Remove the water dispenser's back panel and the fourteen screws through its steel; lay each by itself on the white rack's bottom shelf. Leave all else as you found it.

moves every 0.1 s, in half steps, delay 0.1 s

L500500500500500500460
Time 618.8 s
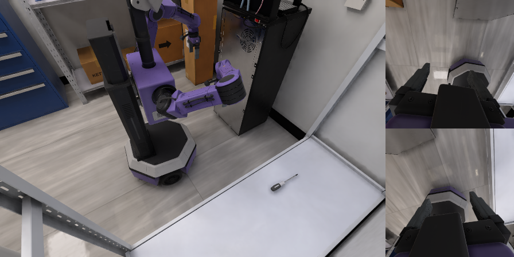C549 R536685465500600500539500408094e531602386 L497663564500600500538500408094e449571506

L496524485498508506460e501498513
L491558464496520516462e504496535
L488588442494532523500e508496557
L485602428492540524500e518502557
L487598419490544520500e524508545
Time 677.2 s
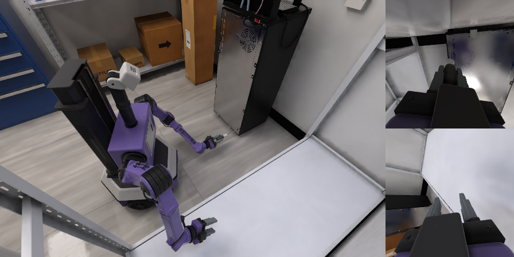C549 R520752310579550536483574435047e465646320 L550799485586505551451483585030e443758501

L506498505368494423500e500502497
L508498503367492424500e500500497
L508498503368492423500e502500497
L506498505375494427500e501500498
L502498501413496450500
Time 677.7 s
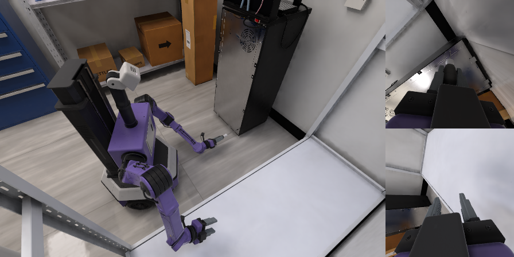C549 R520752310579550536483574435047e465646320 L550799485586504551464575555030e443758500

L497496500460498476500
L498498499502500501500
L498498499528502515500
L500498500560504533500
L500498500587506550500e499500502
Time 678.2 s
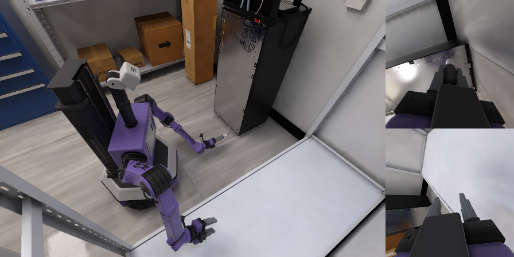C549 R520752310579550536483574435047e465646320 L550799485586505551471586541030e442758500

L500500500606508562500
L500500500617508567500
L500500500620508569500e500500503
L502498501620508569500
L500498500620508569500
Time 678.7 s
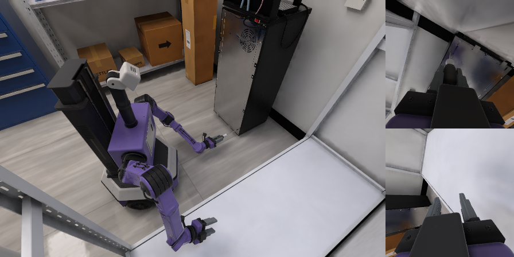C549 R520752310579550536483574435047e465646320 L550799485586505551449520584030e443758501

L500498500620508569500e502498501
L500500500620508569500
L500500500620508569500
L500500500622508570500e502500501
L502500501622508570500
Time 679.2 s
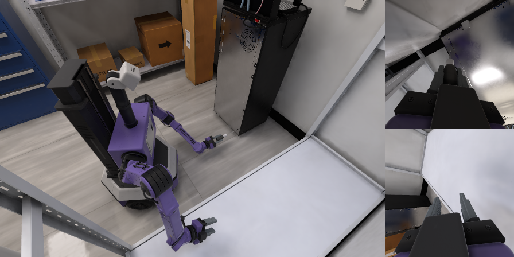C549 R520752310579550536483574435047e465646320 L550799485586505551466431565030e443758501

L502500501621508572500
L502498501619508571500e503498502
L500498500619508571500
L500500500619508571500
L500500500622508570500e504498501
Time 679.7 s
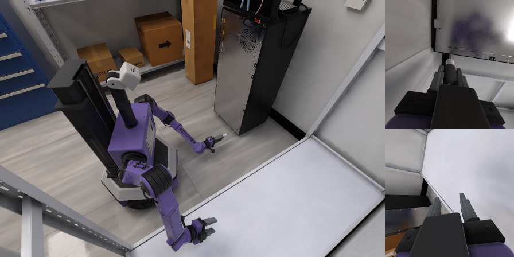C549 R520752310579550536483574435047e465646320 L550799485586506551512401490030e444757502

L500500500622508570500
L500500500622508570500e501500498
L500500500619506571500
L500498500619506571500
L502498501619508571500e503498502
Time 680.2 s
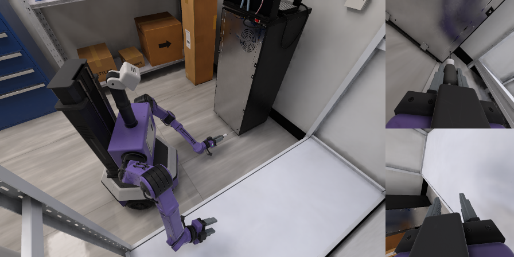C549 R520752310579550536483574435047e465646320 L550799485585505552548455425030e445757502

L502498501619508571500
L502500501616508569500
L504500501595506556500
L508500503570504540500e506498499
L506500502541502522500
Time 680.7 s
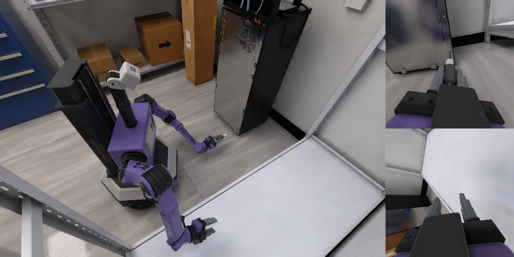C549 R520752310579550536483574435047e465646320 L550799485586505552545541421030e446756503

L505500504
hold
hold
hold
L505498504460498476500
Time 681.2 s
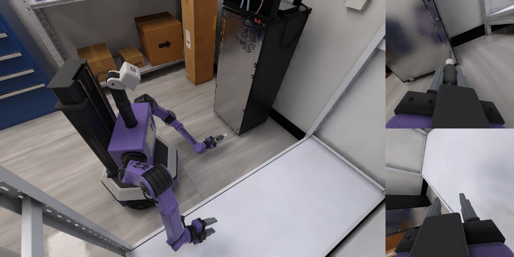C549 R520752310579550536483574435047e465646320 L550799485585504552542554427030e446756502

L506498505421496453500e498502499
L506498505387494434500e497502498
L506498505375494427500e494504498
L506498505370494424500e496502499
L506498505368492423500e496502499
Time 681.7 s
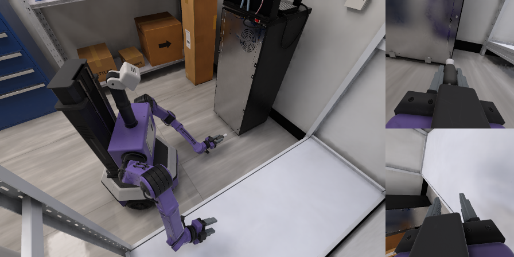C549 R520752310579550536483574435047e465646320 L550799485585505552552491415030e445756502

L506498505368492423500e498502499
L506498505366492423500e497502500
L506500505367494421500e497502500
L506500505367494421500e496502499
L506500505368494423500e496500499
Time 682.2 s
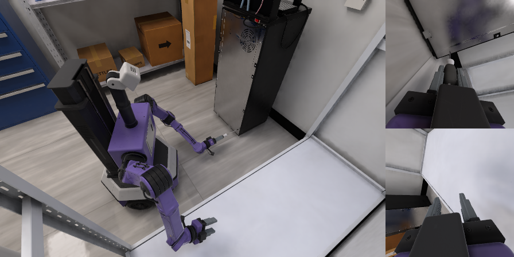C549 R520752310579550536483574435047e465646320 L550799485585505552527410465030e444757502

L506498505368494423500e497500500
L508498503367492424500e498500499
L508498503366492423500e498502499
L508498503366492423500e498502499
L506498505367494421500e497502500
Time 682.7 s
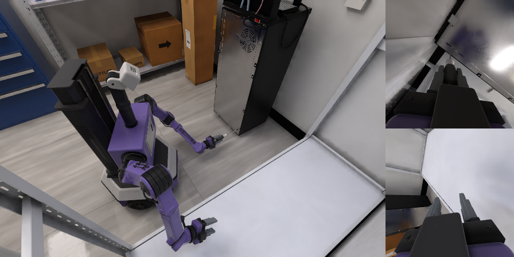C549 R520752310579550536483574435047e465646320 L550799485586505551476416549030e443758501

L506498505368494423500e498500499
L506498505368494423500
L508498503368494423500
L508498503367492421500e501502498
L508498503367492421500e498504496
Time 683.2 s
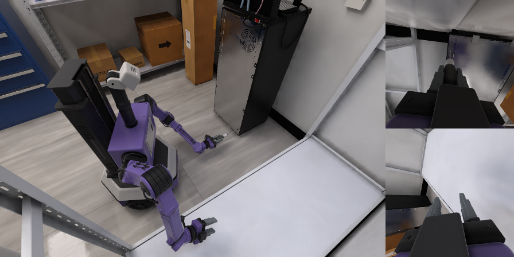C549 R520752310579550536483574435047e465646320 L550799485586505551449503586030e443758501

L506498505367494421500e498504496
L506498505368494423500e500500497
L506498505375494427500e500500497
L502498501415496451500
L498498499460498476500
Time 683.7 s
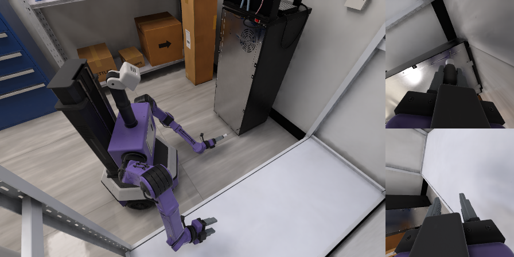C549 R520752310579550536483574435047e465646320 L550799485586504551471586542030e442759500

L498498499502502501500
L498498499528502515500
L500498500560504536500
L500498500587506550500e500500503
L500500500606506562500
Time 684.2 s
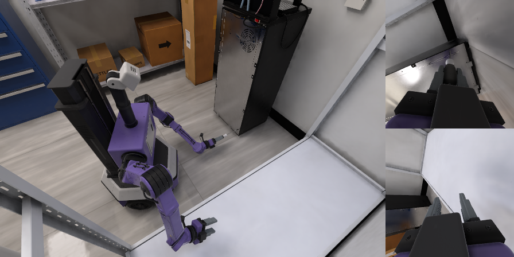C549 R520752310579550536483574435047e465646320 L550799485586505551466580550030e442759500

L500500500615508566500
L500500500620508569500e500500503
L502498501620508569500
L500498500620508569500e500500500
L500498500620508569500
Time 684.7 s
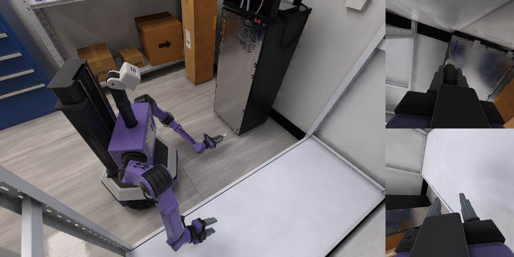C549 R520752310579550536483574435047e465646320 L550799485586505551449501586030e442758501

L502498501622508570500e502498501
L500500500622508570500
L500500500622508570500
L500500500620508569500e503498500
L500500500620508569500
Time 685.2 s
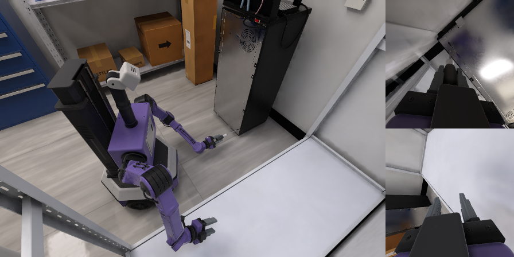C549 R520752310579550536483574435047e465646320 L550799485586506551474418552030e443758501

L502500501619508571500
L500498500619508571500e502500501
L500498500621508572500
L500500500621508572500
L500500500622508570500e504500501
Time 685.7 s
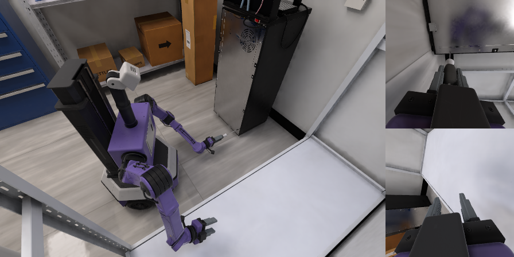C549 R520752310579550536483574435047e465646320 L550799485586506551522406474030e443757502

L502500501620508569500
L502500501620508569500
L500498500619506571500e503498500
L500498500619508571500
L500498500620508569500e501500498
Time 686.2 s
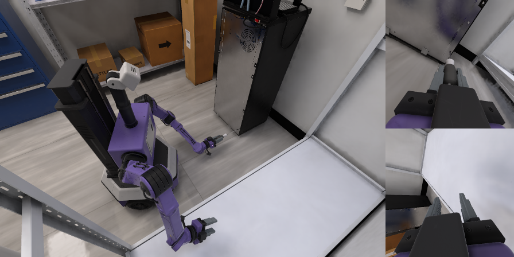C549 R520752310579550536483574435047e465646320 L550799485585505552551473418030e445757502

L502500501617508567500
L504500501596506555500
L508500503570504540500
L508498503540502524500
hold
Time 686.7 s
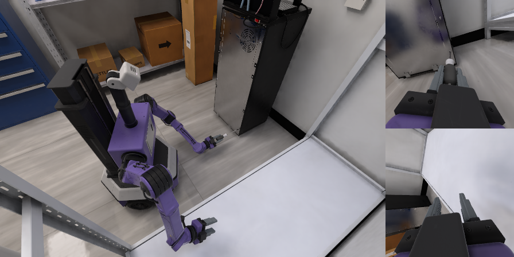C549 R520752310579550536483574435047e465646320 L550799485586505552543548424030e445756502

hold
hold
hold
hold
L505500504460498476500e497504498
L506500505421496453500
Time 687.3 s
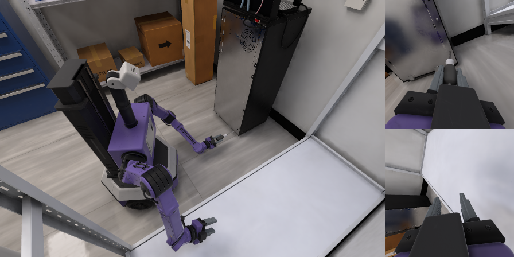C549 R520752310579550536483574435047e465646320 L550799485585505552542553426030e446756502

L506500505389494435500
L506498505375494427500e496502499
L506498505370494424500e494504498
L506500505368494423500e494504498
L506500505368492423500e496502499
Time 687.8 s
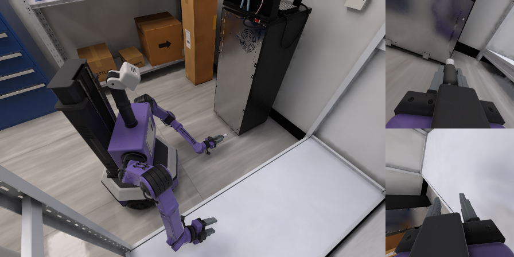C549 R520752310579550536483574435047e465646320 L550799485585505552551471419030e445757502

L506498505367494421500e497502500
L506498505367494421500e497500500
L506498505367494421500e497500500
L506498505368494423500e497500500
L506498505368494423500e497502500
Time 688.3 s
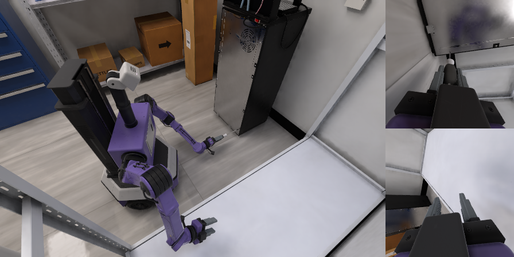C549 R520752310579550536483574435047e465646320 L550799485586505551517403482030e444758501

L506498505368492423500e498502499
L508498503367492421500e498502499
L508498503367492421500
L506498505367494421500
L506498505367494421500e498500499
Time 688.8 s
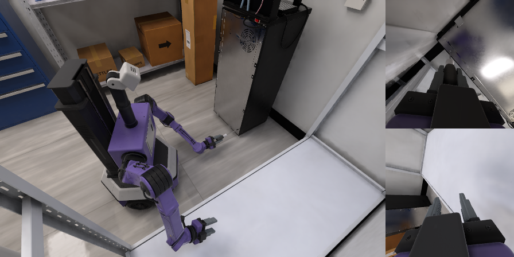C549 R520752310579550536483574435047e465647320 L550799485586505551467429562030e443758501

L506498505367494421500e497500498
L508498503368494423500e498502496
L508498503368492423500e500502497
L508498503368492423500e500500497
L506498505367494421500
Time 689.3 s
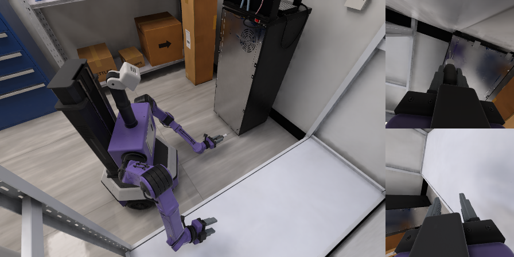C549 R520752310579550536483574435047e465647320 L550799485586505551449524583030e442759500

L506498505367494421500e500500500
L506498505375494427500
L502496501415496451500
L498496499460498476500
L497498500502502501500
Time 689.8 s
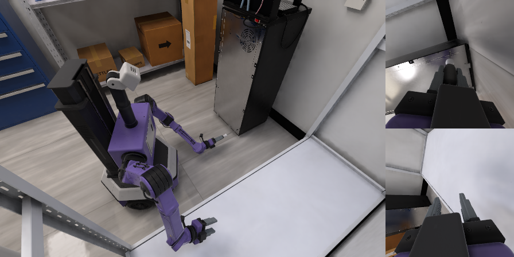C549 R520752310579550536483574435047e465647320 L550799484586505551473589537030e442759500

L498500499528502515500e496500499
L500500500561504534500
L498500499587506550500
L500500500606506562500e499500502
L500498500614508567500
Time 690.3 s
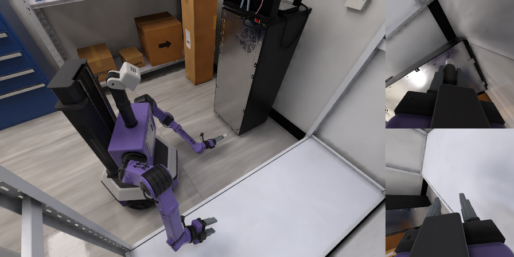C549 R520752310579550536483574435047e465646320 L550799484586505551460569561030e442759500

L500498500619508568500e498500499
L502498501620508569500
L500500500622508570500
L500500500622508570500e502500501
L500500500622508570500
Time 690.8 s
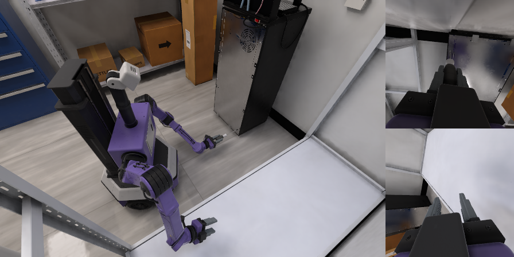C549 R520752310579550536483574435047e465646320 L550799484586505551451482585030e442758501

L500500500620508569500
L500498500620508569500e503500500
L500498500619508571500
L500498500619508571500
L500500500620508569500e503500500
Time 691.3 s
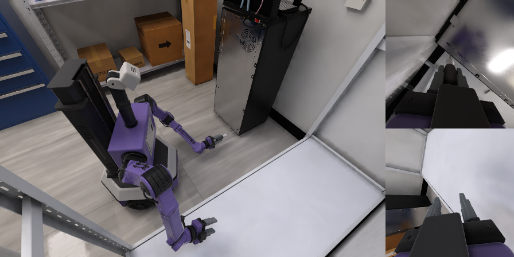C549 R520752310579550536483574435047e465646320 L550799484586506551483409538030e442758501

L500500500622508570500
L500500500622508570500
L500498500622508570500e503500500
L502498501620508569500
L500500500620508569500
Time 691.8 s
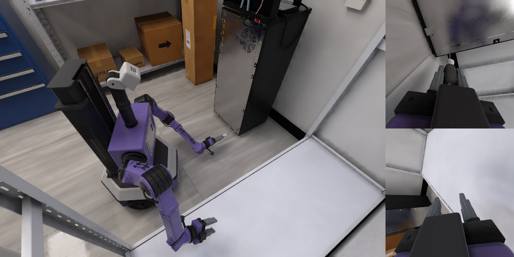C549 R520752310579550536483574435047e465646320 L550799485586505551530414459030e443758502

L500500500620506569500e503498500
L501498498620506569500
L500498500619506571500
L502498501621508572500e503498502
L502500501616508569500
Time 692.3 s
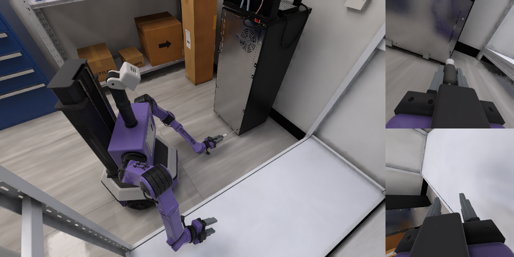C549 R520752310579550536483574435047e465646320 L550799484585505552552492415030e444757502

L503500502596506555500
L508500503570504540500
L505498504540502524500
L505498504
hold
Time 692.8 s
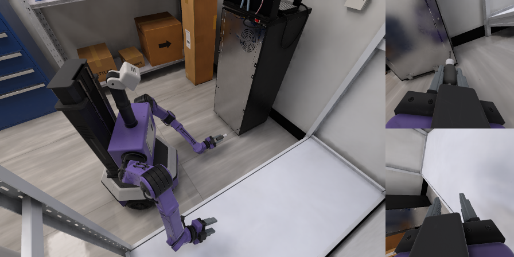C549 R520752310579550536483574435047e465646320 L550799485585505552543551425030e445756502

hold
hold
hold
L505500504460498476500e497504498
L506500505421496453500
L506500505389494435500e495504496
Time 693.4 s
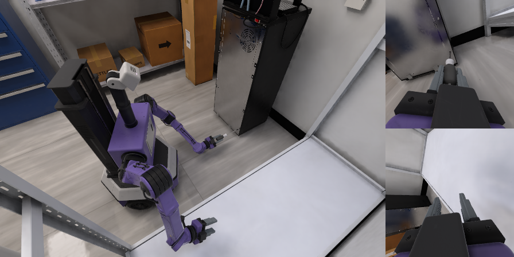C549 R520752310579550536483574435047e465646320 L550799485586505552544545422030e445756502

L506498505375494427500e495504496
L506498505370494424500e495502496
L506498505368492423500e497502498
L506498505368492423500e498502499
L506498505367492421500e498502499
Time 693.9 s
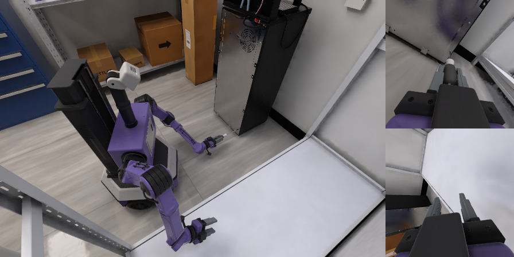C549 R520752310579550536483574435047e465646320 L550799485586505552547452426030e444757501

L506498505367492421500e498502499
L506498505367492421500e498500499
L506498505368494423500e498500499
L506498505368494423500
L508498503368492423500
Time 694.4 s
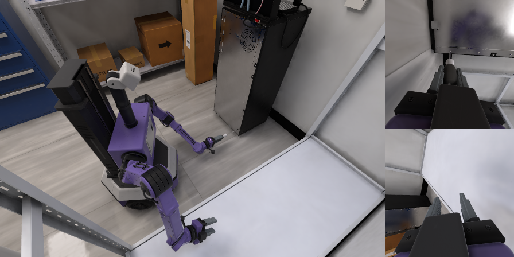C549 R520752310579550536483574435047e465646320 L550799485586505551507400499030e443758501

L508498503367492421500e500502500
L508498503367492421500e497504498
L506498505367494421500e496504499
L506498505367494421500e498500499
L506498505367494421500e500500497
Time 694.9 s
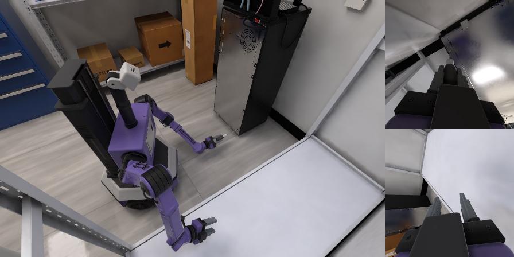C549 R520752310579550536483574435047e465646320 L550799485586505551460445573030e442759501

L508498503367492421500e501500498
L508498503368492423500e501500498
L508498503368492423500e501500498
L506498505368494423500
L506498505367494421500e500500500
